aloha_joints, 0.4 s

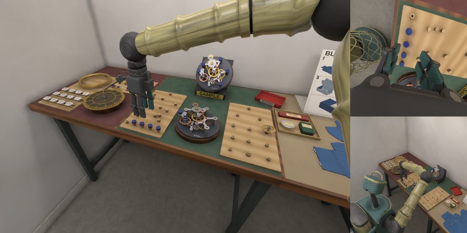R joints 128 4 69 94 -52 -73 2, 620 226 95, 1 -1 -100, 97 -25 1, 49. Torso joints 458. Base. Camera 135 15 451, 78 14 -61, 17 -99 0
[2.230, 0.064, 1.202, 1.647, -0.912, -1.276, 0.032, 0.44, 0.458, 0.000, 0.000, 0.000]

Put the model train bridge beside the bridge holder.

[2.277, 0.266, 1.139, 1.822, -0.936, -1.262, 0.072, 0.67, 0.458, 0.000, 0.000, 0.000]
